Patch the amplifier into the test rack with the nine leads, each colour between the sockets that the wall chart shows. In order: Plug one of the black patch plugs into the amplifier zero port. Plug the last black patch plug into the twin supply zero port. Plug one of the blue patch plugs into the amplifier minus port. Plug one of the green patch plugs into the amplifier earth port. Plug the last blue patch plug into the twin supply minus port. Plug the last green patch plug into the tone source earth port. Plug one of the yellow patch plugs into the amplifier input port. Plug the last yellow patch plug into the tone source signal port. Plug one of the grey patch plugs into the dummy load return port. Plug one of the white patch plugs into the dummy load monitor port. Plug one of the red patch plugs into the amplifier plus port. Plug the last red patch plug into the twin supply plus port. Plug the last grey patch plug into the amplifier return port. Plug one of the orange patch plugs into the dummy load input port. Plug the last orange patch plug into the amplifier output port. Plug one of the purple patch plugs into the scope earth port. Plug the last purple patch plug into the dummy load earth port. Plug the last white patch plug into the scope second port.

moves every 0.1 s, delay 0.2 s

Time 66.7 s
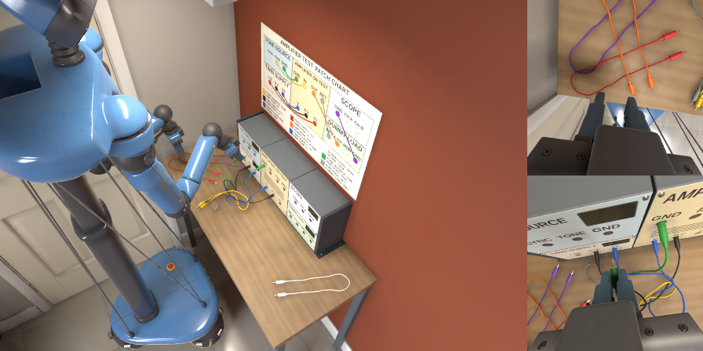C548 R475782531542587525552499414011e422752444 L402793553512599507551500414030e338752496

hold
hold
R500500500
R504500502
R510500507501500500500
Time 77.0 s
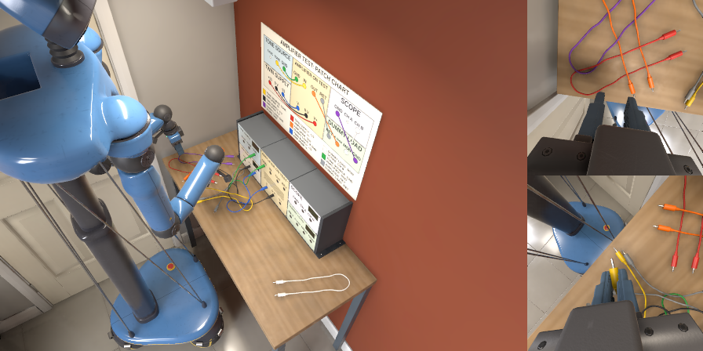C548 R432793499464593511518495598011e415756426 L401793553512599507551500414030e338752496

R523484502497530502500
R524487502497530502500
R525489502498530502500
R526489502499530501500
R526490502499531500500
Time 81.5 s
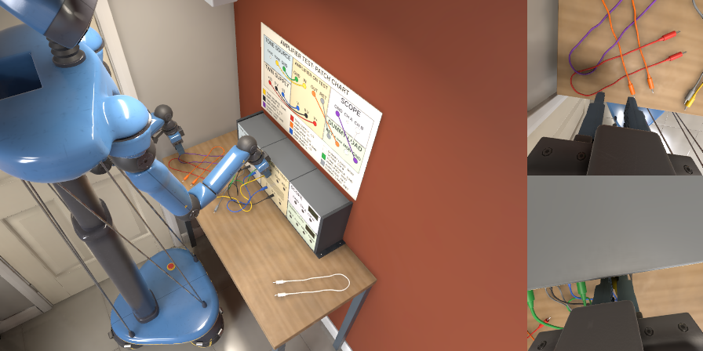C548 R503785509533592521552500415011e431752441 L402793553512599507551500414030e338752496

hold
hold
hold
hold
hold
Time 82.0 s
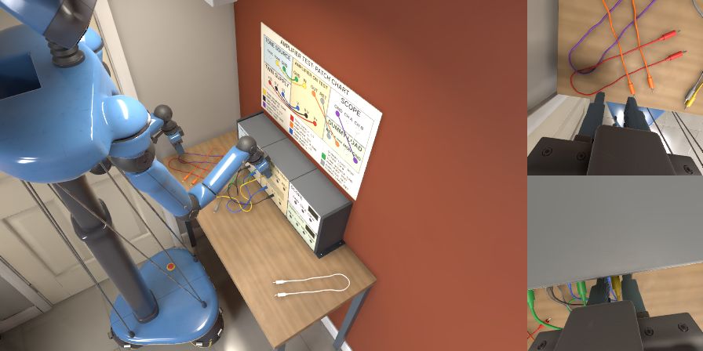C548 R503785509534592522552501415023e431752440 L402793553512599507551500414030e338752496

R500500500500500500503
hold
R499498500
R495489497
R491478495500499500500
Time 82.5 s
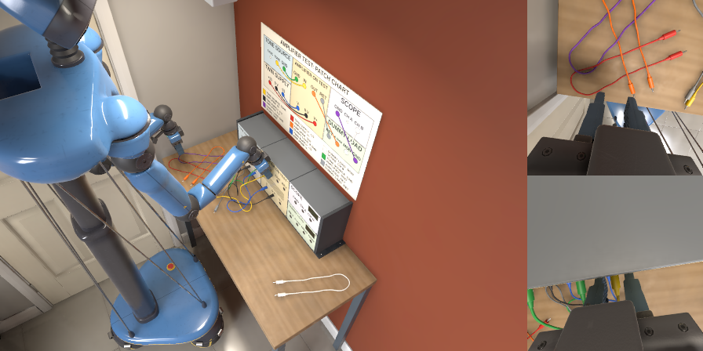C548 R503785509534591522552501415026e430752440 L402793553512599507551500414030e338752496

R483471493500494500500
R476470493499487500504
R473485497499479500500
R472503501500472500500
R472511501500469500500
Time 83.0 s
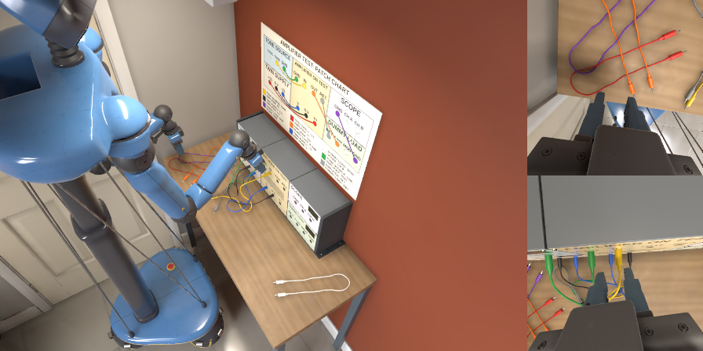C548 R495772506531591526564500423027e428753438 L401793553512599507551500414030e338752496

R472512501500468500500
R472513501500468501500
R472513501500469501500
R472513501500469500500
R472512501500469500500
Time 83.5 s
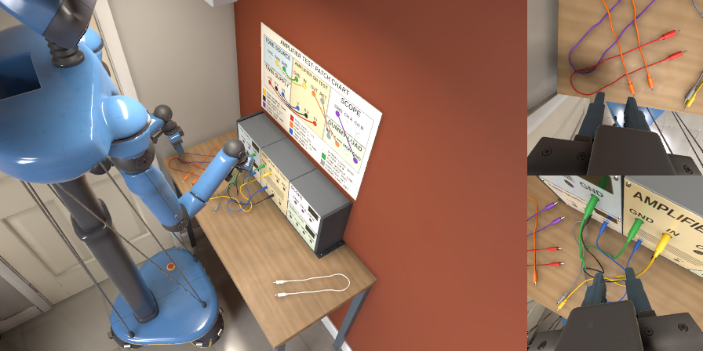C548 R479778507511592539596500472030e422755431 L402793553512599507551500414030e338752496

R472512500499468500500
R472512499499468500500
R472512499500469500500
R472512498500469500500
R472512498500469500500
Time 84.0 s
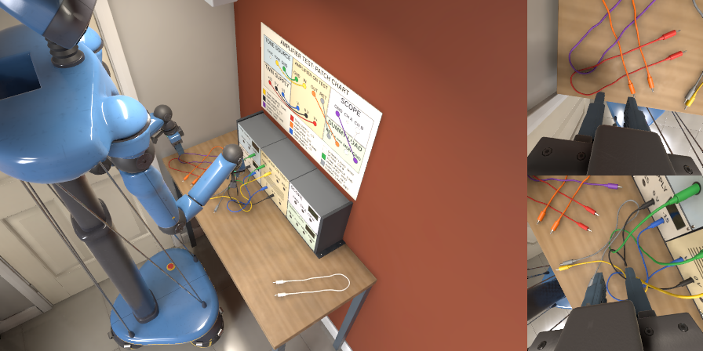C548 R464785507488592538595500531030e420755429 L402793553512599507551500414030e338752496

R473512498500469501500
R473512498500468501500
R473512498500468500500
R474512497500469500500
R474512496500469500500
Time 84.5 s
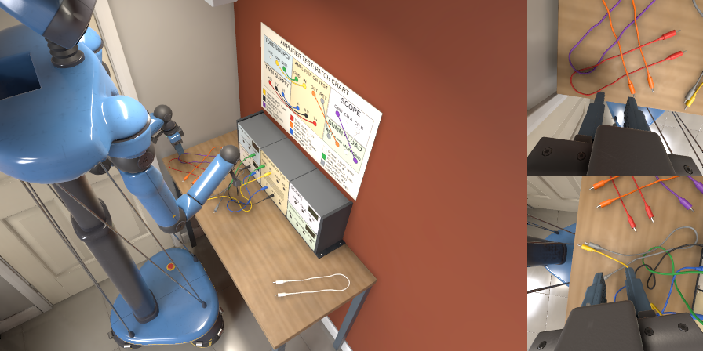C548 R448792506468592524561500579030e420755430 L402793553512599507551500414030e338752496

R474512497500469500500
R475512497500469499500
R475512497501470499500
R476514498502470499500
R479520497501473500500
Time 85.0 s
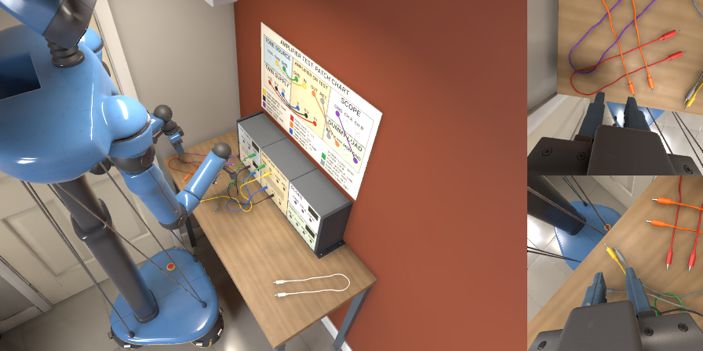C548 R434799505461592502506500600030e419755433 L402793553512599507551500414030e338752496

R483526497498478501500
R490527498498487500500
R497522500500495500500
R500513500
hold
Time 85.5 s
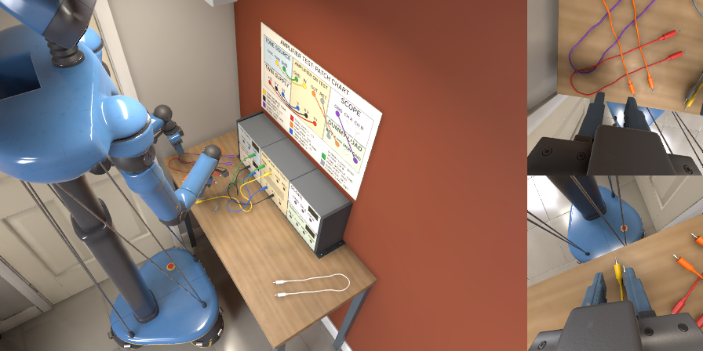C548 R425811504463592486467501594030e419754437 L401793553512599507551500414030e338752496

hold
hold
R493506496500496500488
R486514493500492500500
R483519491500490500500
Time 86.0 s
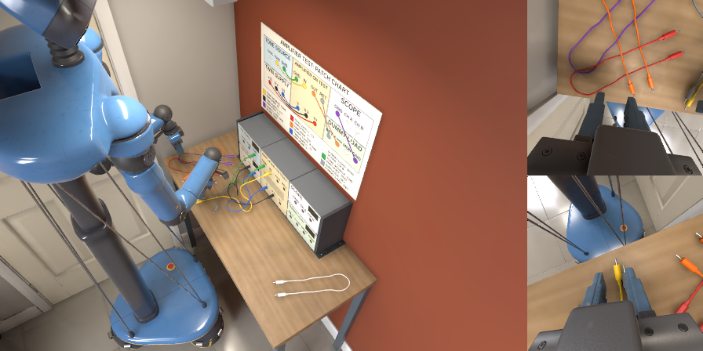C548 R425814504463592487466500594030e419754437 L402793553512599507551500414030e338752496

R484520492500490499500
R490520495500494499500
R497517498
R500509500
R501503500
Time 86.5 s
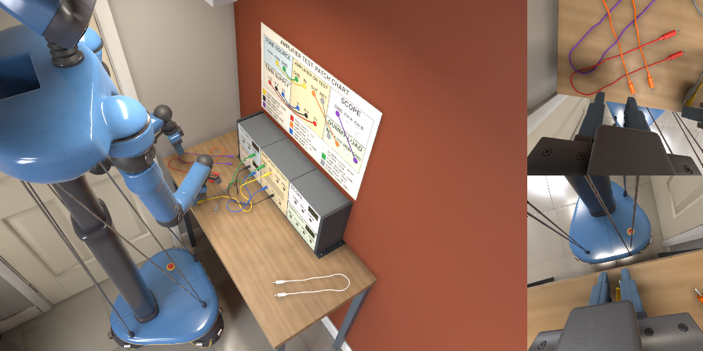C548 R418824500466592481452501588018e417754436 L401793553512599507551500414030e338752496

R502500496
R502499492
R503499490
R503500491
R503500498
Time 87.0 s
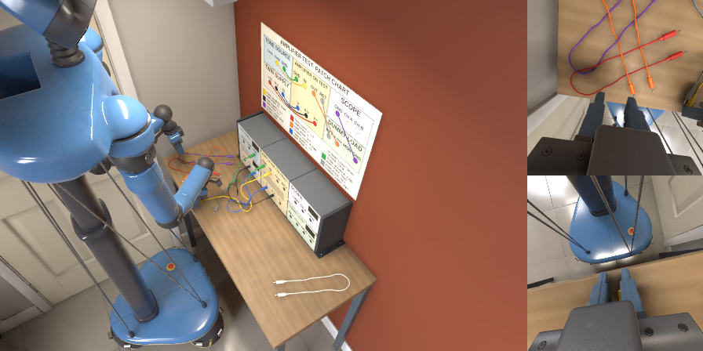C548 R419826498466592481453500588018e416755434 L402793553512599507551500414030e338752496

R503500505
R507500508
R512500508
R515500509
R514500507
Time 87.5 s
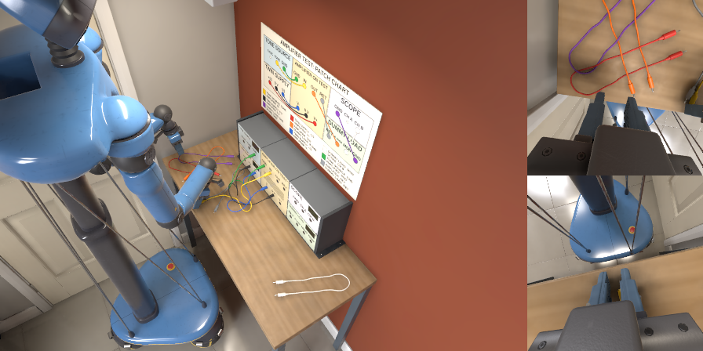C548 R421826499466592481453500588018e417755435 L401793553512599507551500414030e338752496

R508500504
hold
hold
R500500501500500500482
hold
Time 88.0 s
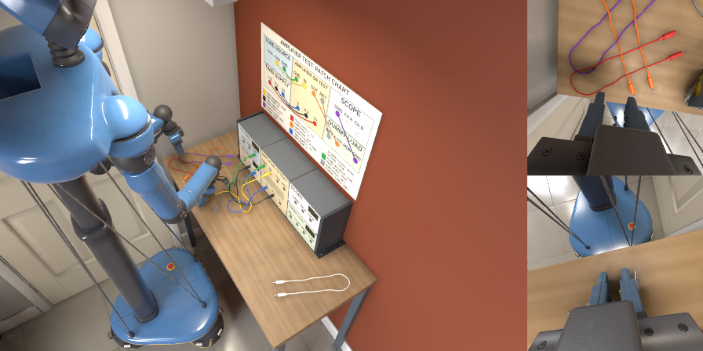C548 R426826501466592481453500588018e419754439 L402793553512599507551500414030e338752496

R500500500
hold
hold
hold
hold
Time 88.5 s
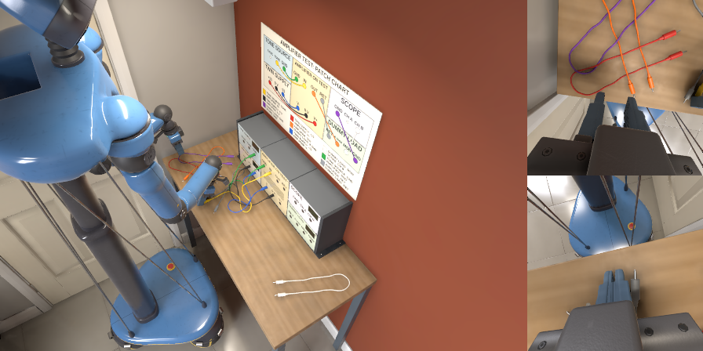C548 R426826501466592481453500588003e419754439 L402793553512599507551500414030e338752496

hold
R500500500500500500517
hold
hold
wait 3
R501495501501500499500
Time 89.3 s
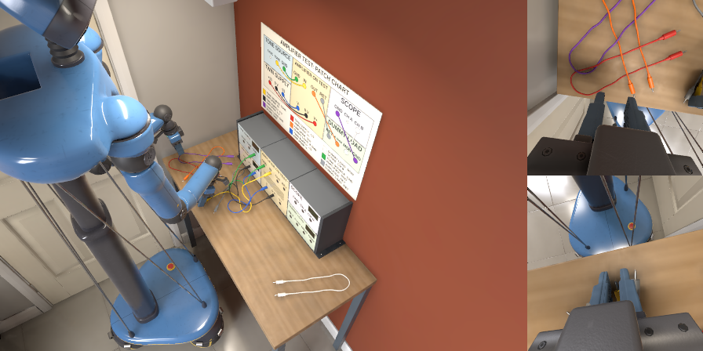C548 R426826501466592481453500588019e419754439 L402793553512599507551500414030e338752496

R504488502501500498500
R509487504502500496500
R514492506504501493500
R517497507505501492500
R516499507504501492500
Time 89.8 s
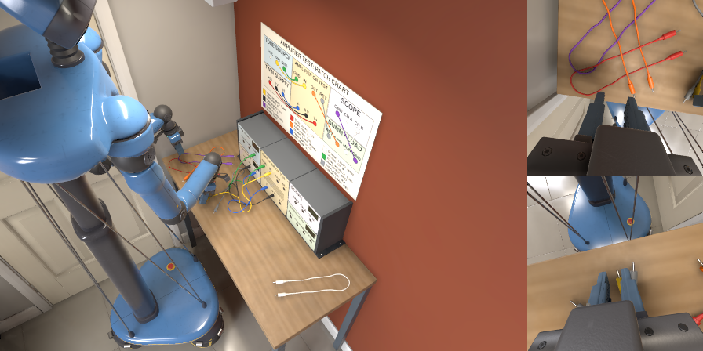C548 R429822502470594484453500588019e419754438 L401793553512599507551500414030e338752496

R512499505503501494500
R505499502
hold
hold
R495501499499497503500
R489502498497494506500
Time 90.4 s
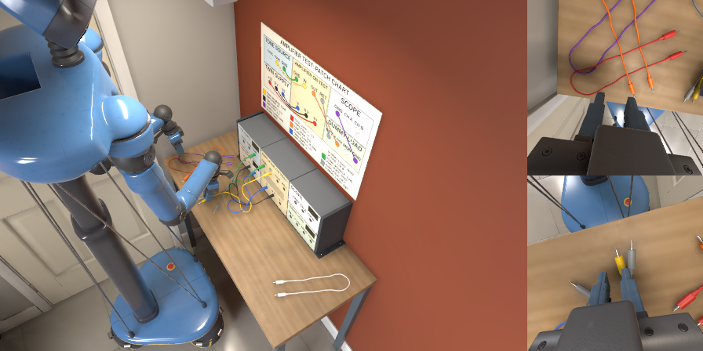C548 R435821505480597490454500589019e418754437 L402793553512599507551500414030e338752496

R486503498495492508500
R485504497494492509500
R489508498496494506500
R494511499498496503500
R497510498
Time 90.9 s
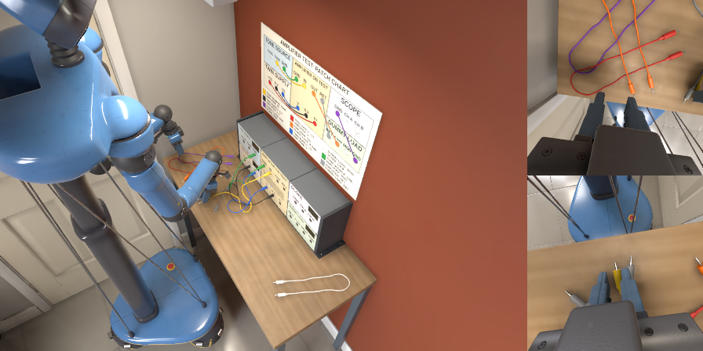C548 R429823504471594481445500584019e420753441 L402793553512599507551500414030e338752496

hold
R500510498
R503509501
R506509503498500500500
R509510504
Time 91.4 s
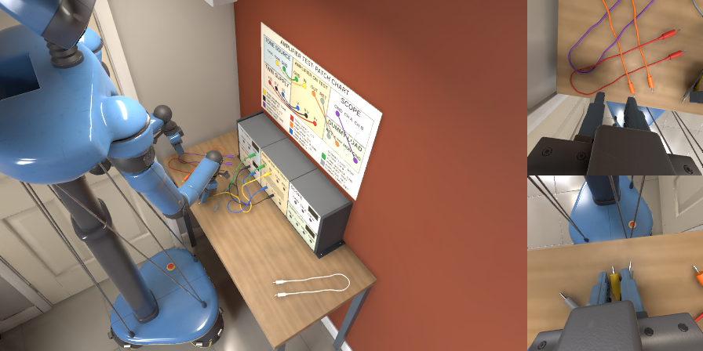C548 R428823505469593480442498582019e421752444 L401793553512599507551500414030e338752496

R509510503
R509511503499501497481
R508511502
hold
hold
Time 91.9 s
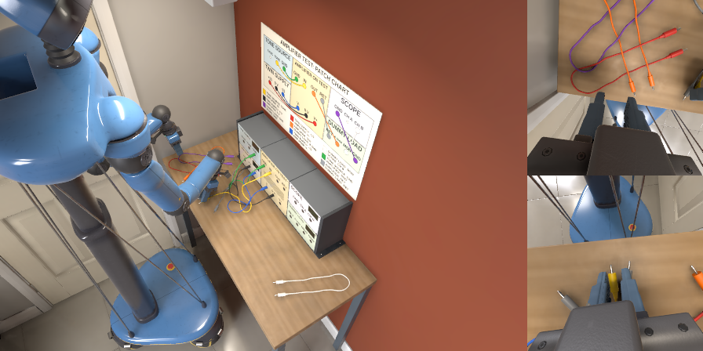C548 R429823506466592478441498581020e422751447 L400792552512599507551500414030e337752496

hold
hold
hold
hold
hold
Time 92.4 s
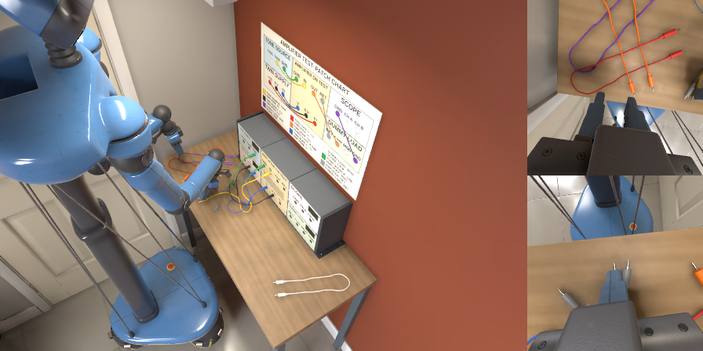C548 R430823506467592477442499581000e422751447 L401792553512599507551500414030e338752496

hold
R505502501
R504493500501501499528
R503486500
R501483500
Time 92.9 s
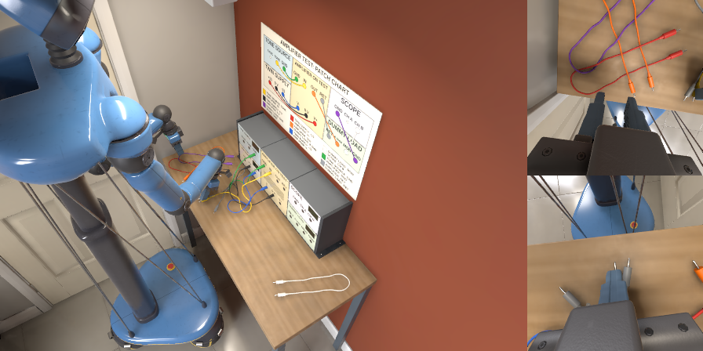C548 R430823506468592477442500581000e422752447 L401792553512599507551500414030e338752496

R499489499500500499500
hold
hold
hold
hold
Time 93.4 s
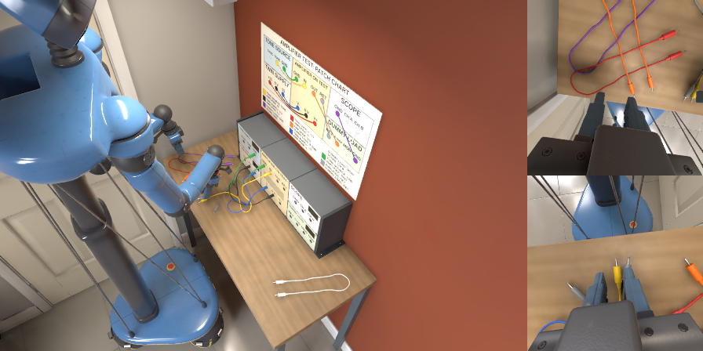C548 R431817506469592478442500582028e421752445 L401792553512599507551500414030e338752496

hold
hold
hold
R493503494500501500497
R488507489500502500497
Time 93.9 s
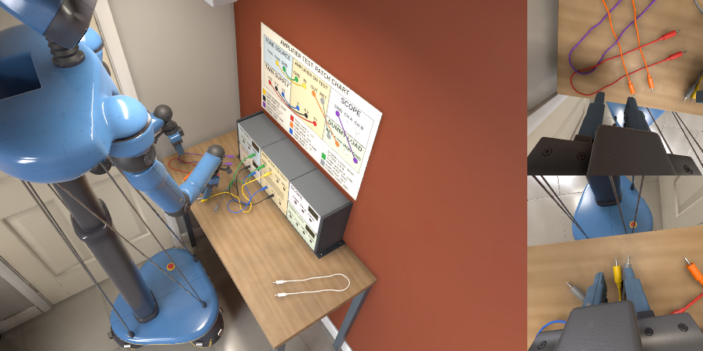C548 R431818506469592478442500582028e421752445 L402793553512599507551500414030e338752496

R486512487500502500500
R487514488500502501500
R492514492
R497513497500501500500
R499508500
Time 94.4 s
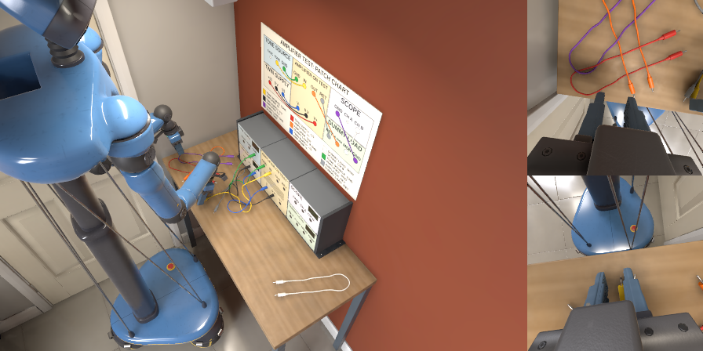C548 R425823501467592479445500583025e419754439 L401792553512599507551500414030e338752496

R499503502
R497500507
R495499510
R500500506
R506500500
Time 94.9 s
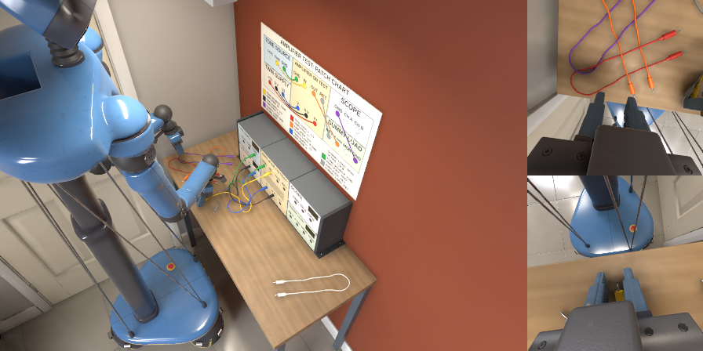C548 R424826502467592479445500584025e419754440 L402793553512599507551500414030e338752496

R511500502
R513500507
R514500509
R512500509
R507500506
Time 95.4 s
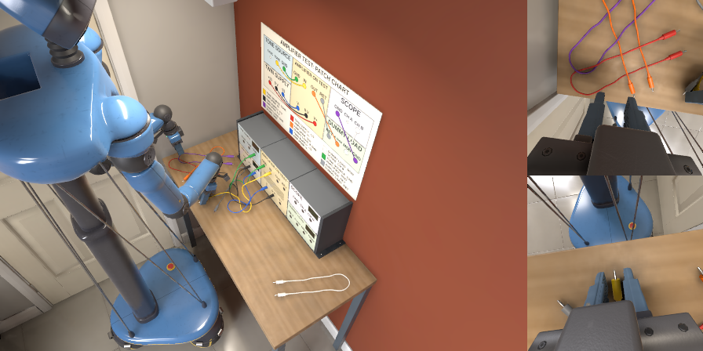C548 R428826505467592479445500584025e420753444 L401792553512599507551500414030e338752496

R502501501
hold
R500501500500500500475
hold
R501500500
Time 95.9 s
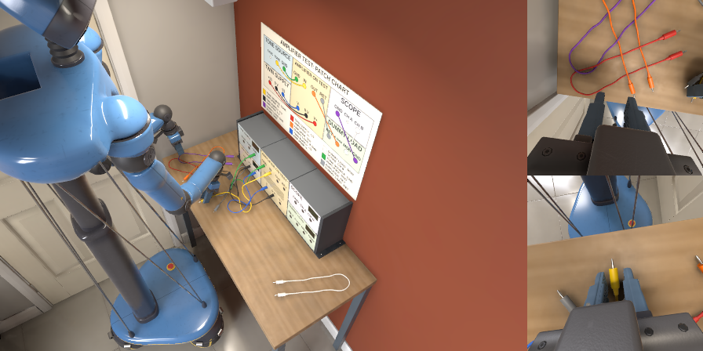C548 R430826507467592479445500584025e422752447 L401793553512599507551500414030e338752496

hold
hold
hold
hold
hold
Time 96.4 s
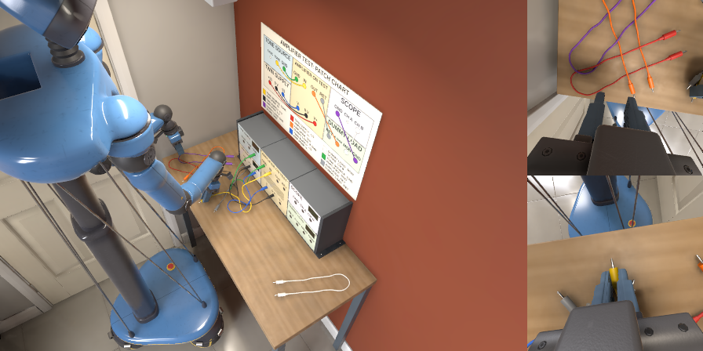C548 R431826507467592479445500584011e422751447 L402793553512599507551500414030e338752496

R500488500
R500475501500502500500
R502466503500509500500
R505461505500517500500
R507459507501522500500
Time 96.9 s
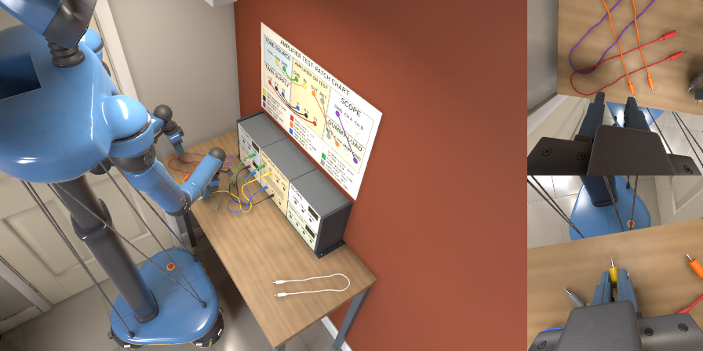C548 R431819507467592480448500585011e422752446 L402793553512599507551500414030e338752496

R508460509503525500500
R509464510503528500500
R509469511502530500500
R510475512499530501500
R510481513496530503500
